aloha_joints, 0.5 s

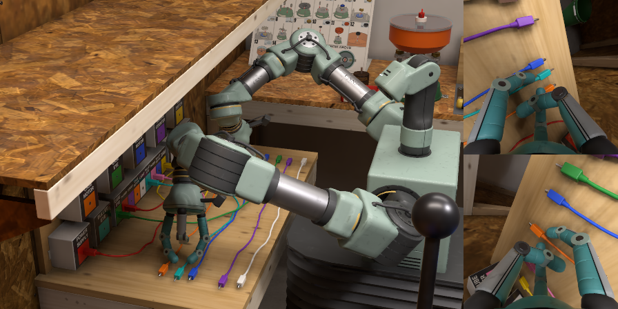R joints 124 25 -125 101 -123 125 108, 492 -275 22, 1 -59 -81, -2 81 -59, 29, tips 0 28 102, 17 10 146, -17 10 146. L joints 123 26 -121 102 -123 135 115, 455 264 31, -12 57 -81, -18 79 58, 28, tips 0 -28 102, 16 -10 146, -16 -10 146. Torso joints 46. Base. Camera -33 1433 846, 28 -86 -42, -95 -30 -1
[2.140, 0.460, -2.104, 1.772, -2.141, 2.356, 2.014, 0.20, 0.000, -0.028, 0.102, 0.016, -0.010, 0.146, -0.016, -0.010, 0.146, 2.158, 0.444, -2.179, 1.760, -2.151, 2.176, 1.881, 0.20, 0.000, 0.028, 0.102, 0.017, 0.010, 0.146, -0.017, 0.010, 0.146, 0.046, 0.000, 0.000, 0.000]

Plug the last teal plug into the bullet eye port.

[2.108, 0.481, -2.105, 1.794, -2.159, 2.335, 2.044, 0.20, 0.000, -0.028, 0.102, 0.017, -0.010, 0.146, -0.016, -0.010, 0.146, 2.144, 0.454, -2.179, 1.766, -2.161, 2.165, 1.902, 0.21, 0.000, 0.028, 0.102, 0.016, 0.012, 0.149, -0.016, 0.012, 0.149, 0.046, 0.000, 0.000, 0.000]
